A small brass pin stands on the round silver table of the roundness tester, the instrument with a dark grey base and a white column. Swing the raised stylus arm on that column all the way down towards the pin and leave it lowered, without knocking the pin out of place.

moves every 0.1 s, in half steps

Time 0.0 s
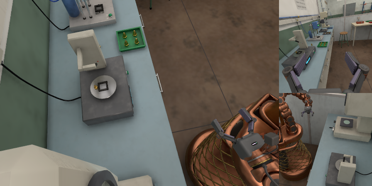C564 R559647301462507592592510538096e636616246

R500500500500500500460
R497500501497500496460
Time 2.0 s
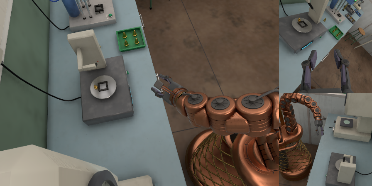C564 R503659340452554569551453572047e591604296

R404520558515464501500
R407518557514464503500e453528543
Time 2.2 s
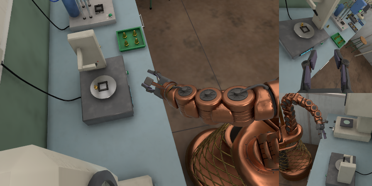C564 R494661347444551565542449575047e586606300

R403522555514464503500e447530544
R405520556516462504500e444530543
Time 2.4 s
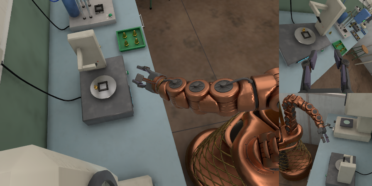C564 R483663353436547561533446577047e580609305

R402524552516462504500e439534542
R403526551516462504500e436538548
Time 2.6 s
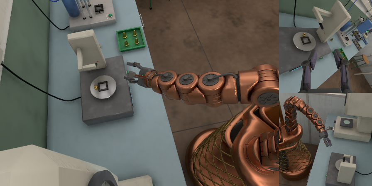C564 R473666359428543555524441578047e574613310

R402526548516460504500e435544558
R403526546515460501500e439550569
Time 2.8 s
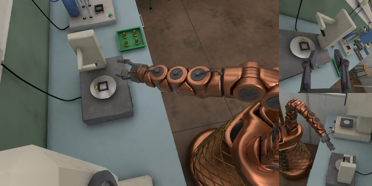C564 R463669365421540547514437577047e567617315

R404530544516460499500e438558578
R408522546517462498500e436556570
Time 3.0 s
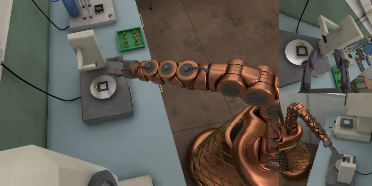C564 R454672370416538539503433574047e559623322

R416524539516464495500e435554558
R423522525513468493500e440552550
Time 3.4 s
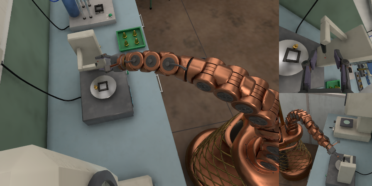C564 R439677377413542526484427566047e546633331

R450524501502488496500
R462520496
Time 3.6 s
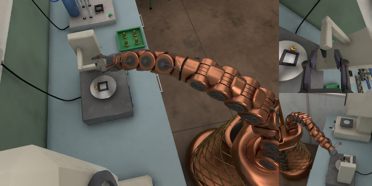C564 R435679378413542524482427565047e543638334

R472516494
R481508492
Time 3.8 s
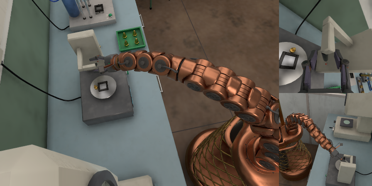C564 R433680378412543523482427566047e540640335

hold
hold
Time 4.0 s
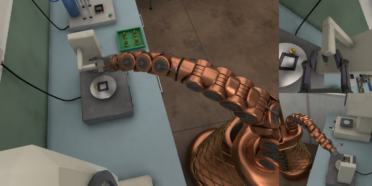C564 R432680378412542523482427566047e540641336

R499500497
hold
hold
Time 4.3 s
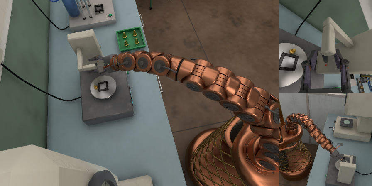C564 R432680378412542522482427566047e540641336

hold
R499500497
hold
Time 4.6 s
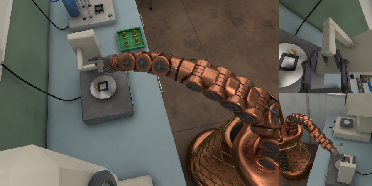C564 R432680377412542522482427566047e540641336

hold
hold
R499500502500500500465
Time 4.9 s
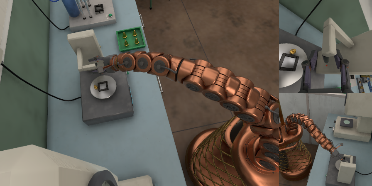C564 R432680377412542522482427566047e540641335

R499502506
hold
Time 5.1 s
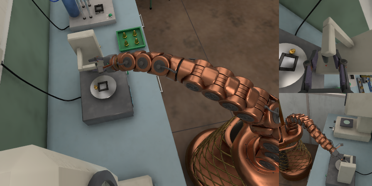C564 R432680378412542522482427566037e539642336

hold
R500502496494500499500
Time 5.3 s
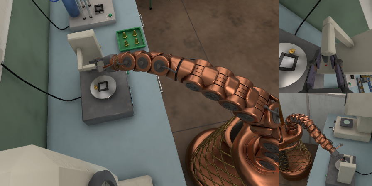C564 R432680378412542522482427566020e539642336

R501504494486500497500
R502506492475500496500
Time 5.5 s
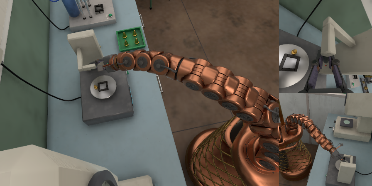C564 R432681377413545520481432570013e539642337

R503508490467500494500
R502510488463500492500
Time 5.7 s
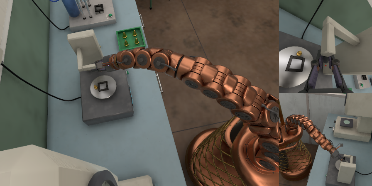C564 R432682376414549514479442579013e539642339

R502508488463500492500
R502506488463500492500
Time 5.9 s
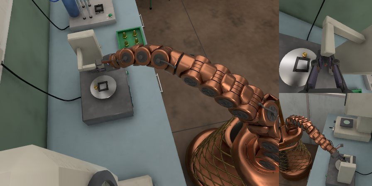C564 R432683375415553507478453586013e539643341

R503506486463500494500
R503504486464498495500
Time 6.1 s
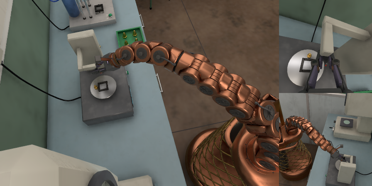C564 R433683373417555500478466591013e539645344

R504504484465498493500
R503502486463498492500
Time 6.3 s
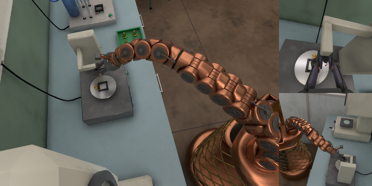C564 R433684372418557493476478595014e538647347

R501502485463500492500
R502502488469500495500
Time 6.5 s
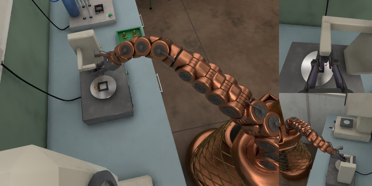C564 R433684370420558486476491597014e537650350

R502502488473498495500
R500500491480498496500
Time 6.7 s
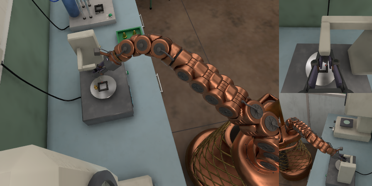C564 R434684369421558480476500597014e536653352

R501500494486498497500
R500500496
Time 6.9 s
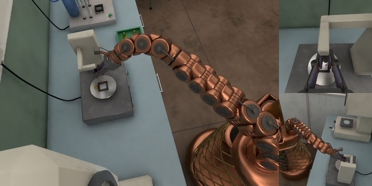C564 R434684369421558478476504597013e535657354

R500500496497500501500
hold
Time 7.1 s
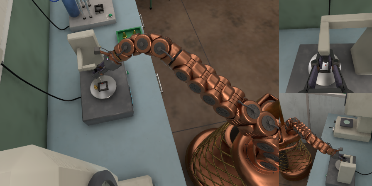C564 R434684369421557478476505597013e535657354

hold
hold
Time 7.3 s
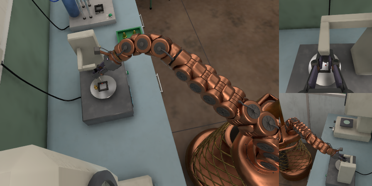C564 R434684369421557478476505597013e535656354

R500500500500498500540
R503498499500500500540
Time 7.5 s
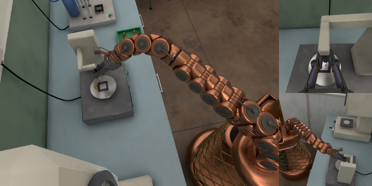C564 R434684369421557477476505597016e535657354

R508494502500500500540
R517486502500500500540
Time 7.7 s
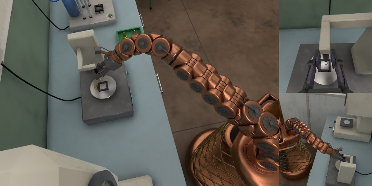C564 R435684369421557477476505597031e536655354

R529476509500500500540
R546464511500500500540
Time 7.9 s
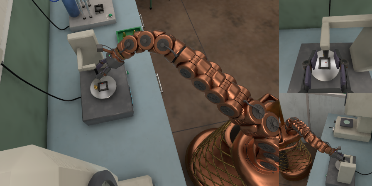C564 R439681370421557477476505597049e539651354

R557460516500500500540
R560452518500500500540
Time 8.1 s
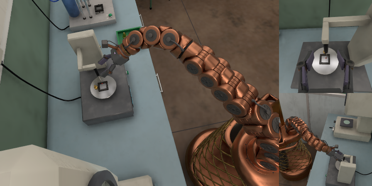C564 R445676371421557477476505597067e544645354

R554462517501500498534
R544466514
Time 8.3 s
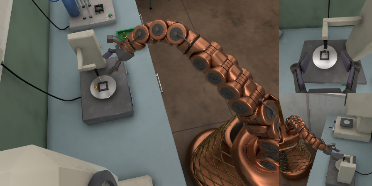C564 R450672373421557478476504597084e549639354

R529482509
R516488504
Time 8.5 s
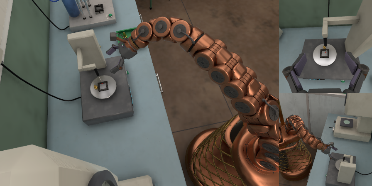C564 R453671374421557478476504597096e552637354

hold
R502496501
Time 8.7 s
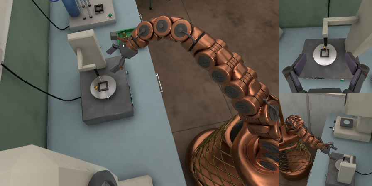C564 R453670374421557478476504597096e552636354

hold
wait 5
R502500501
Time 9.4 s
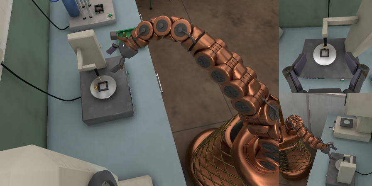C564 R453670374421557478476504597096e552636355

hold
hold
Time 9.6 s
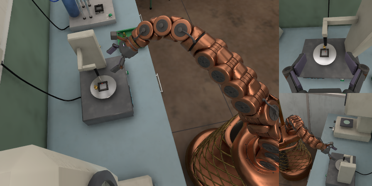C564 R454670374421557478476504597096e552636355

hold
hold
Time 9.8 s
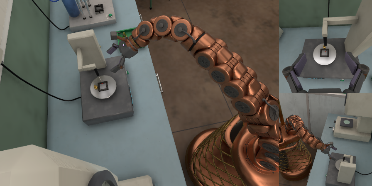C564 R454670374421557478476504597096e552636355

hold
hold
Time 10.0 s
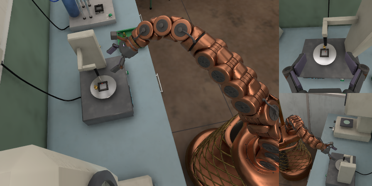C564 R454670374421557478476504597096e552636355

hold
hold
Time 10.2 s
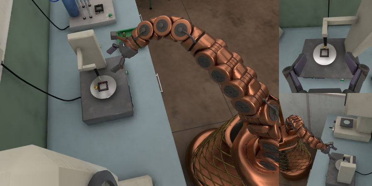C564 R454670374421557478476504597096e552636355

done
